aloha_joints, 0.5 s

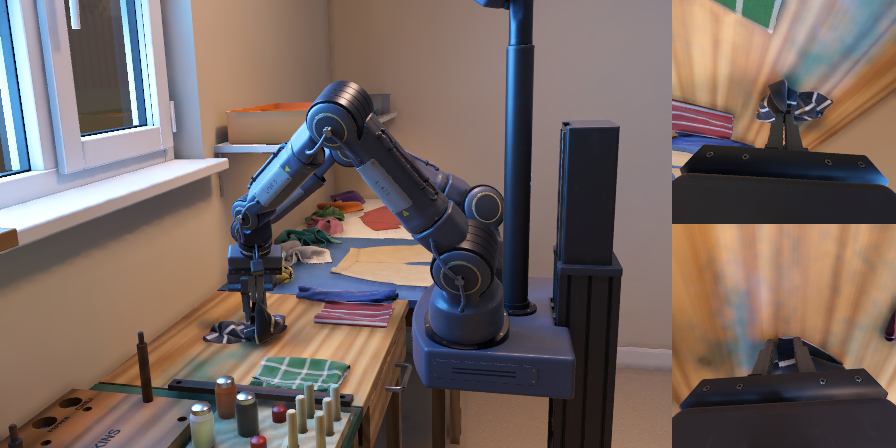R joints -27 68 -25 67 5 54 -83, 577 -59 773, -3 0 -100, -100 -9 3, 26. L joints -4 36 8 99 -12 36 -55, 514 82 883, 17 -33 -93, 95 32 6, 2. Torso joints 466. Base. Camera -9 1355 1353, 25 -94 -23, -97 -25 -4
[-0.064, 0.628, 0.137, 1.730, -0.203, 0.626, -0.963, 0.02, -0.469, 1.180, -0.440, 1.178, 0.090, 0.947, -1.447, 0.24, 0.466, 0.000, 0.000, 0.000]

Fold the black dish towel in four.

[-0.064, 0.629, 0.137, 1.728, -0.203, 0.627, -0.963, 0.05, -0.470, 1.180, -0.438, 1.193, 0.090, 0.933, -1.446, 0.19, 0.466, 0.000, 0.000, 0.000]
